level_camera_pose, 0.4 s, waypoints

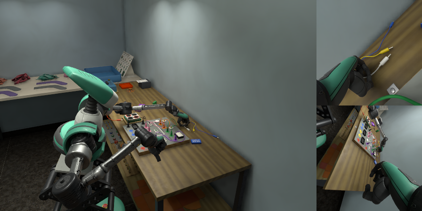R 10 663 883, 43 90 2, -4 0 100, 13, tips 18 27 106, 17 67 108, 6 43 74, -10 40 67, -21 39 60. L 205 871 1543, 10 99 2, -97 11 -21, 0, tips 17 -40 107, 19 -52 108, 6 -45 62, -10 -43 56, -22 -42 51. Base. Camera 1667, 0 41 91, 100 0 0
R503666471543590502496500600013t500500500i500500500m500500500r500500500l500500500 L551718636510599502403511479000t500500500i500500500m500500500r500500500l500500500 B500500500

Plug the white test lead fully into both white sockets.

R503666471543590502496500600014t500499500m500500501l500501499 L546718644508600503407509465000t501491495i502509495m500500501
